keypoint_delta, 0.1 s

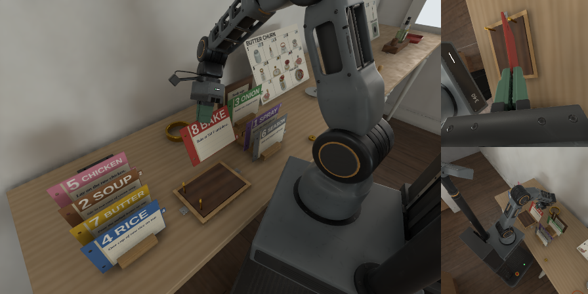R -53 390 555, -15 84 -52, -60 34 72, 2. Base. Camera 1445, 0 67 74, 100 1 0

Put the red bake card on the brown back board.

R458525489525478473534482464 B500500500
